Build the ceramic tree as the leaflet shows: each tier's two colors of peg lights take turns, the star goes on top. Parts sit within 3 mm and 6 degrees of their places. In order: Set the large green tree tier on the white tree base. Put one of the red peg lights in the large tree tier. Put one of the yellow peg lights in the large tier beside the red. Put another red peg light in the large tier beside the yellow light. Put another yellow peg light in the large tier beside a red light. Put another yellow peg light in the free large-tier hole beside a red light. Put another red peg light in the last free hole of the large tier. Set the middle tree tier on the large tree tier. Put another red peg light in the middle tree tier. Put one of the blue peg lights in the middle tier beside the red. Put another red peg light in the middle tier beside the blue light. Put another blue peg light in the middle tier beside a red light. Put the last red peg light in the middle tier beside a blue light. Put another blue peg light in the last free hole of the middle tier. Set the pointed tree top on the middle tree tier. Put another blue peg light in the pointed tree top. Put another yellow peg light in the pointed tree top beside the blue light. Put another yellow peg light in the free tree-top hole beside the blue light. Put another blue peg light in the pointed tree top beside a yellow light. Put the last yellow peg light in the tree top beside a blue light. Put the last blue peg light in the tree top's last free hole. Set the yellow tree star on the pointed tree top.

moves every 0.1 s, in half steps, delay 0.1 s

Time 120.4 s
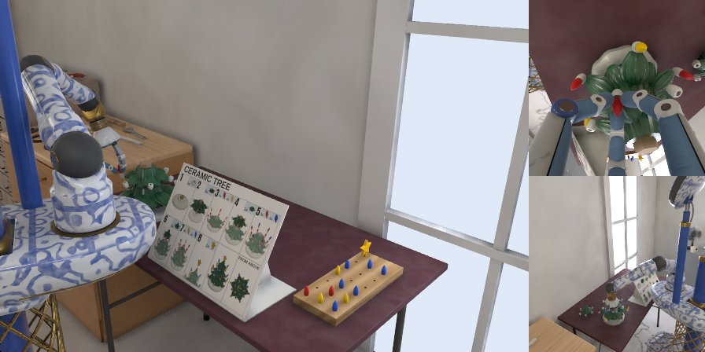C522 R376657648533594495588472539013t500486646i512507647m486508646e349563577

R494480501m495503500
R490468501m497501500
R490462501e496488491
R494476501t500499500i501501500e496496495
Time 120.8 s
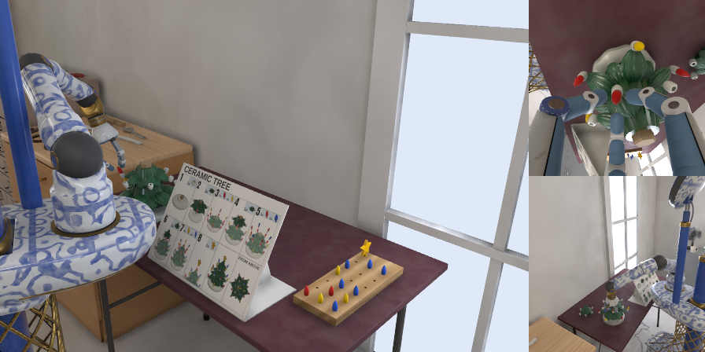C522 R374652648533594495588472539028t500478646i519511647m480512646e349562576

R498492499
hold
hold
R508486503
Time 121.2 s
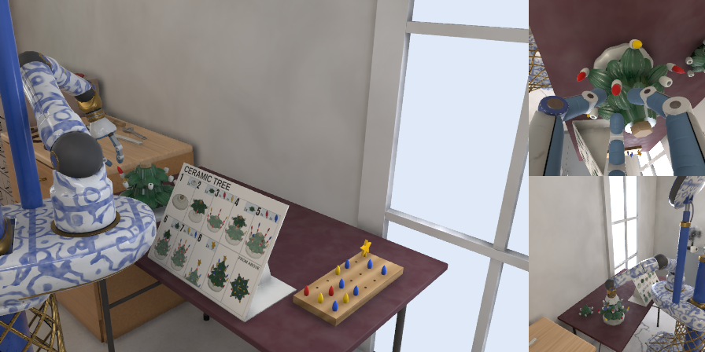C522 R374649648533594495588472539030t500477646i520512647m480511646e348561576

R518470502
R534458495
R551454487499502502500
R573456475501502503500
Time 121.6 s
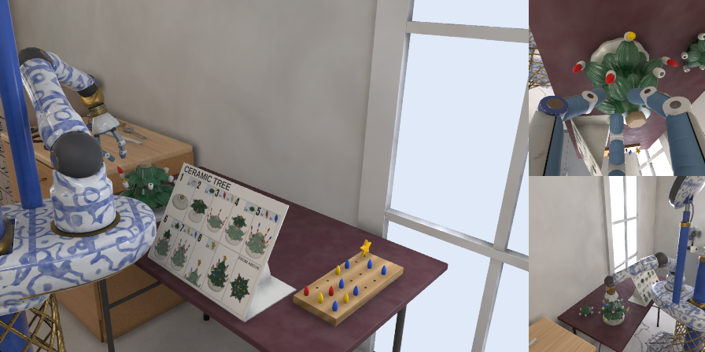C522 R377644648533594495588472539030t500477646i520512647m480511646e351557575

R588462466
R595468458
R596476457499502502500
R597482455e535464486
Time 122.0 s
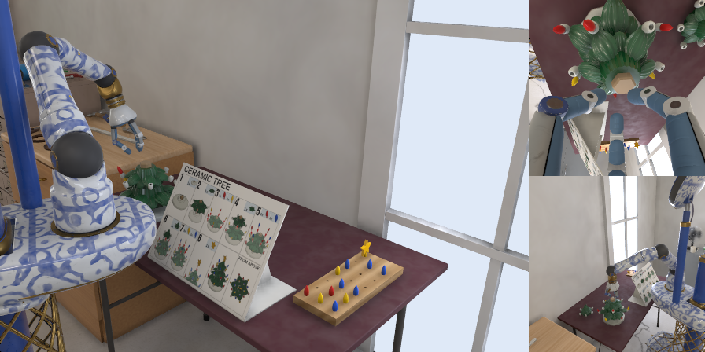C522 R398635640531595496589473538030t500477646i520512647m480511646e360544570

R598486453502502501500e535468486
R597490452502502501500e538470489
R597494452e543474492
R595496451499502502500e545478493
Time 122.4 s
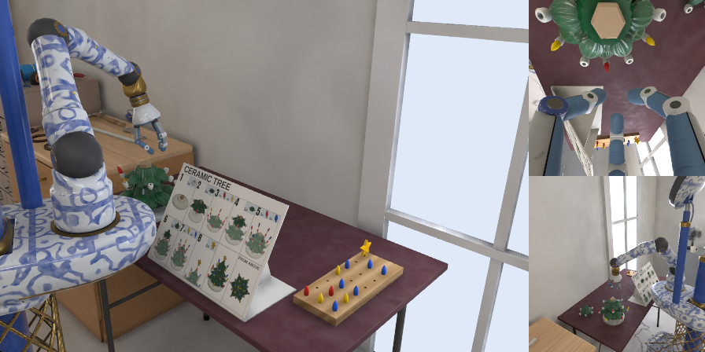C522 R417633632529595496589474536030t500477646i520512647m480511646e366539568

R596498449501502503500e546480494
R596500449
R596502449501502503500
R596502449
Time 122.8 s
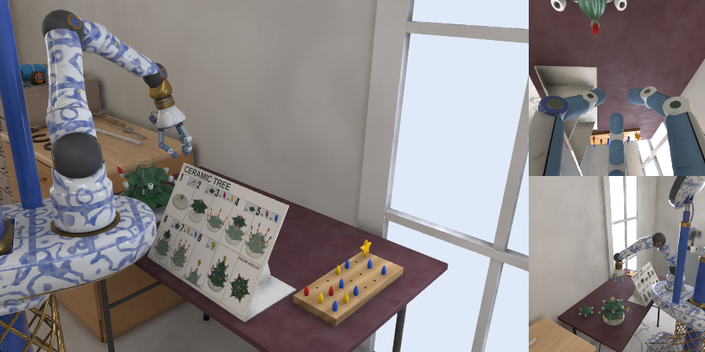C522 R438632621528596496590475535030t500477646i520512647m480511646e377534567

R594504448
R594506448502502501500
R594508448502502504500
R594510448
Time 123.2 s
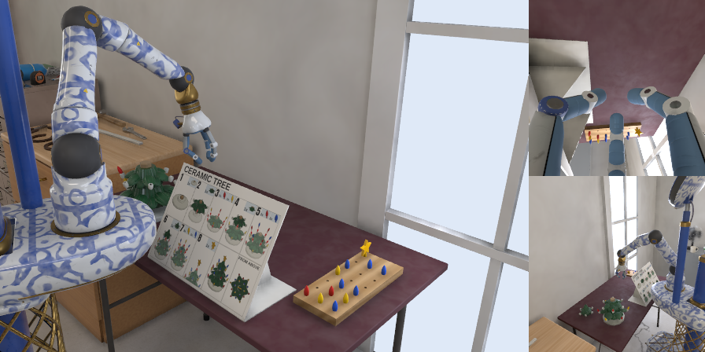C522 R462634609525597497591477534030t500477646i520512647m480511646e393532567

R594512448502502501500
R593512447502502501500e561512508
R593514447501502503500
R593516447501502503500
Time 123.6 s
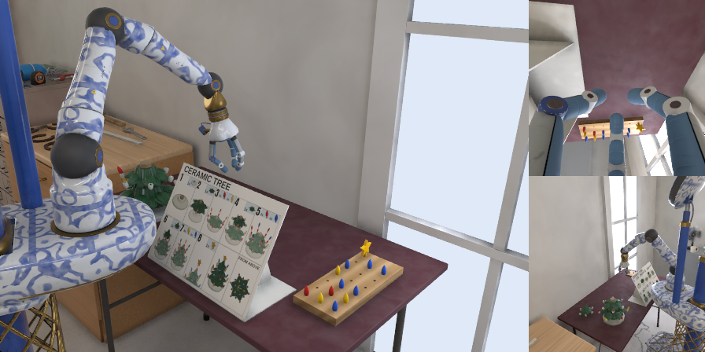C522 R480636599524597497592478533030t500477646i520512647m480511646e404533567

R593518447
R591518446502502501500
R591520446503502502500
R591522446
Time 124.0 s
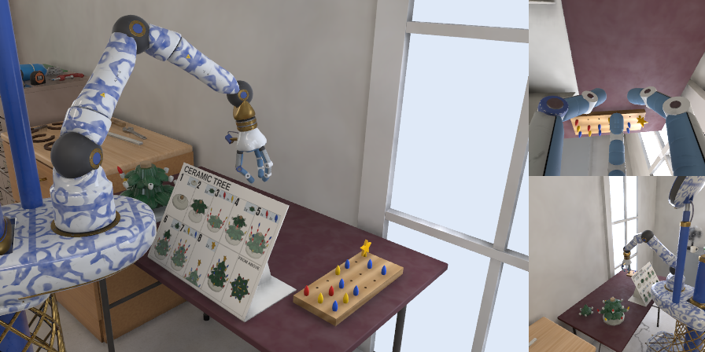C522 R500640587522598497593480531030t500477646i520512647m480511646e420538568

R591524446502500501500
R589526445502502501500
R588530447502502501500e575548483
R586532446502502501500e574554481
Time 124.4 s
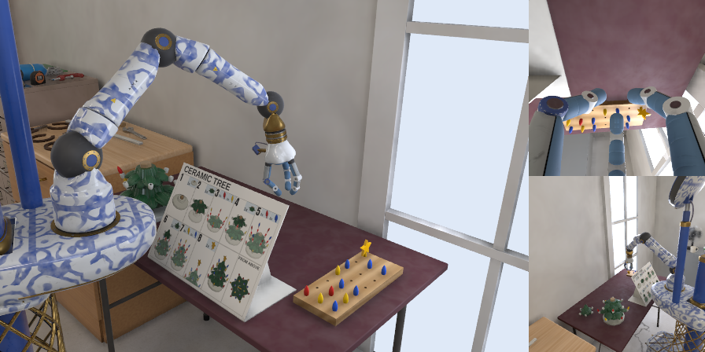C522 R520645576520598498594482530030t500477646i520512647m480511646e438546564

R586534446e574558473
R585538445502500501500e572562468
R581544447502500501500
R578550448
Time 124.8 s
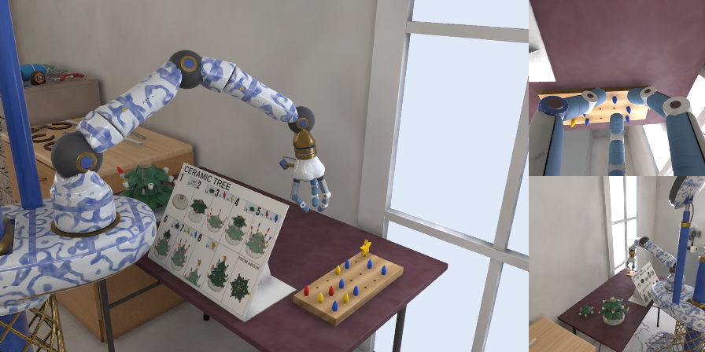C522 R540653564518598499594484529030t500477646i520512647m480511646e454559559

R574556447500502500500
R566564452502502501500
R556570457
R536566466
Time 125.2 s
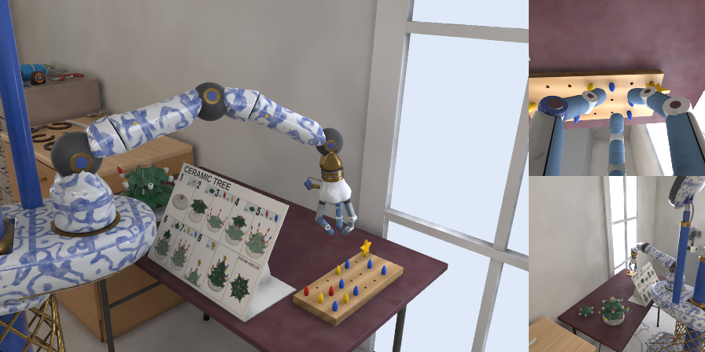C522 R556665552516599499595485528030t500477646i520512647m480511646e469578549

R518558478
R506542490501500498500
R502526494
R499512497
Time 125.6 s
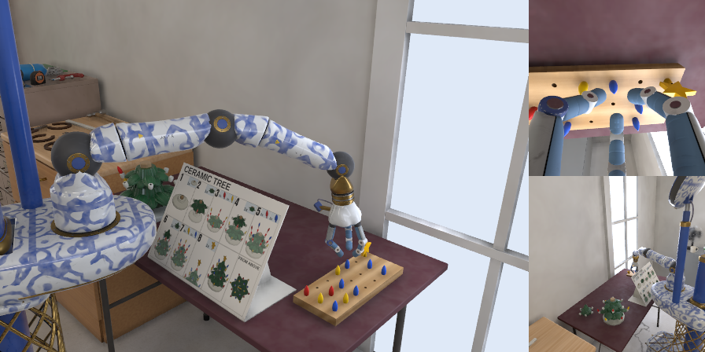C522 R561678547516599499595485528030t500477646i520512647m480511646e474591542

hold
hold
hold
R500500500
R500502500t500502500i498499500m502499500
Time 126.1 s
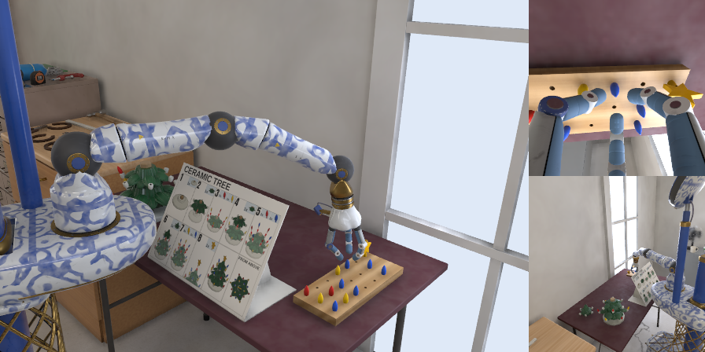C522 R561679546516599499595485528030t500477646i520512647m480511646e474591542

R500518500t500505500i496497500m504498500
R499534502
R499536502t500505500i496497500m504498500
R500528500t500505500i496498500m504498500
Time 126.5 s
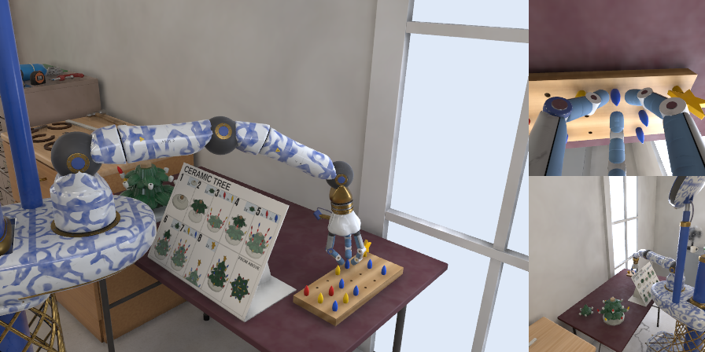C522 R561684547516599499595485528022t500481646i517509647m483510646e474594542

Rt500505500i495498500m504498500
R500504500500502500500t500505500i495498500m504498500
Rt500504500i495497500m504498500
Rt500505500i495497500m504498500
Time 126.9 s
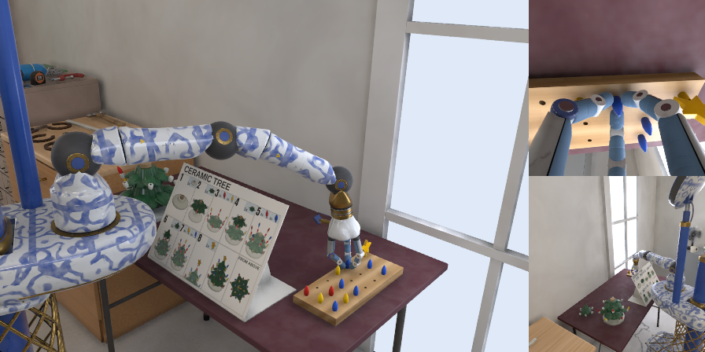C522 R561687547516599499595485527012t500487647i512507647m487507647e475598541

Rt500502499i497498498m503498498
Rt500505497i493496495m507496496
Rt500508495i489493492m511494493
R500498500
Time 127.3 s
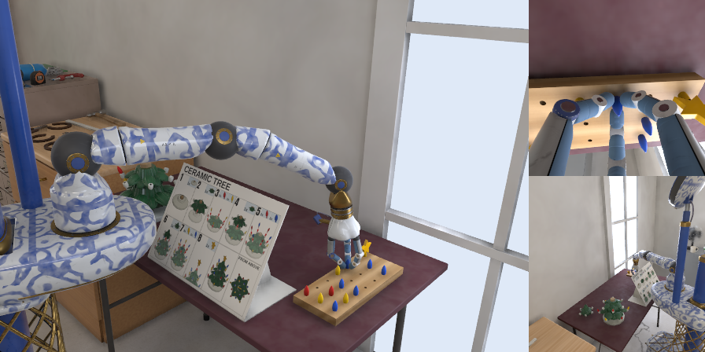C522 R561687547516599499595485527010t500488646i511507647m488507646e475598541

R500492500i490494494
R500482500
R500464500
R500452500
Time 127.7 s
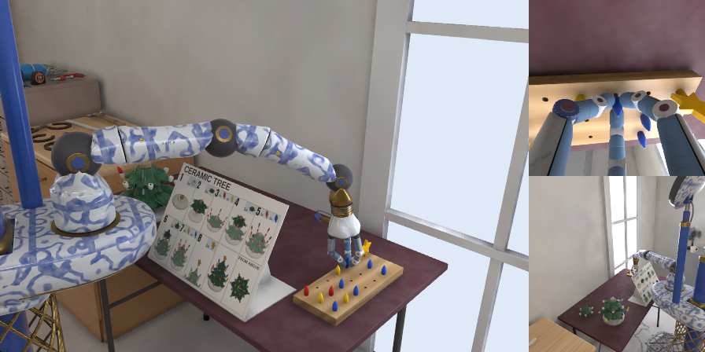C522 R561684547516599499595485527009t500488646i511506646m489507646e474596541

R500468500
R500488500
hold
hold
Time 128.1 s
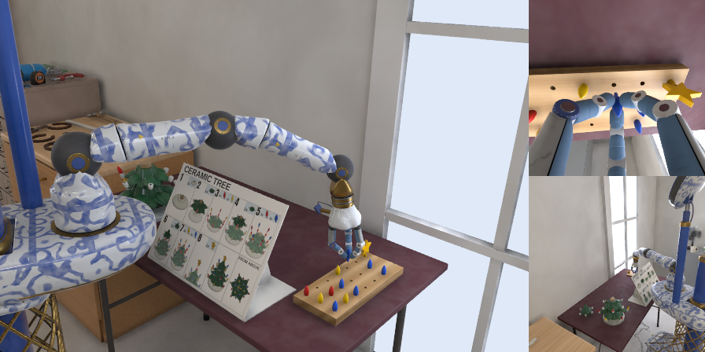C522 R561679547516599499595485527009t500488646i511506646m489507646e474591542

hold
hold
R500500500e504494486
Re505492482
R500496500e505490482
